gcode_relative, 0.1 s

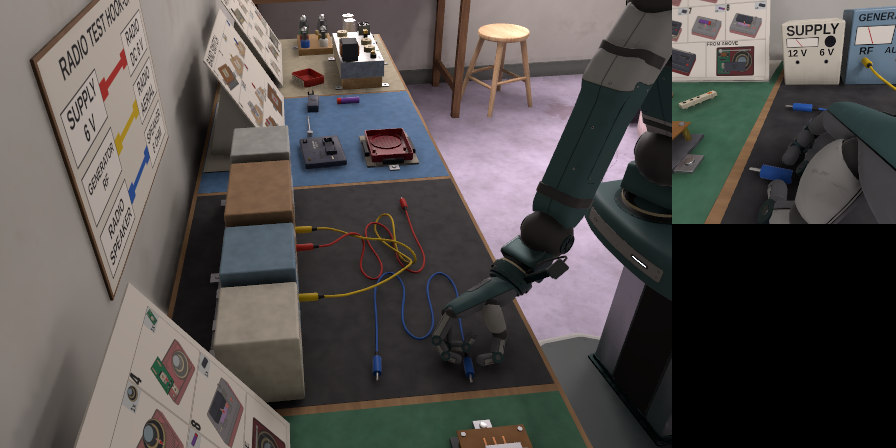R 540 254 3, 24 66 -71, 95 -31 3, 10, tips 17 29 107, 18 64 108, 6 44 74. Base. Camera 833 772 655, -16 -81 -57, -98 22 -3

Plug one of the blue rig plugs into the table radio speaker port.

G91 G1 X0.1 Y0.0 Z-0.9 A0.0 B0.0 C0.0 S10.2
